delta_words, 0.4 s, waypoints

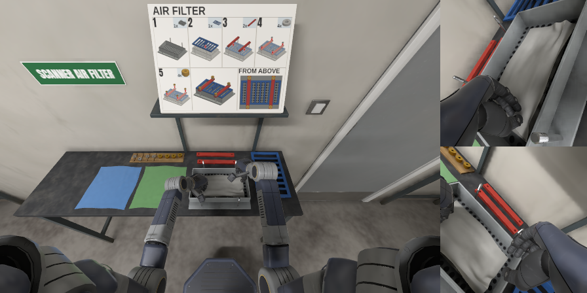R 97 648 379, -2 100 -1, -26 0 96, 25, tips 15 27 124, 21 67 126, 4 67 125, -12 67 122, -28 69 109. L -96 763 362, -2 100 -3, -58 -3 -82, 4, tips 15 -38 125, 21 -57 125, 4 -57 125, -13 -57 122, -28 -59 109. Base. Head 0 49. Camera 789, 0 75 66, 100 0 0

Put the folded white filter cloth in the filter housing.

R away 1 ccw 1 close 1t500500500i500500500m500501500r500500500l500500500 L left 2 down 2 near 8 tipaway 0 open 1t500500500i500500500m500500500r500500500l500501500 B500500500
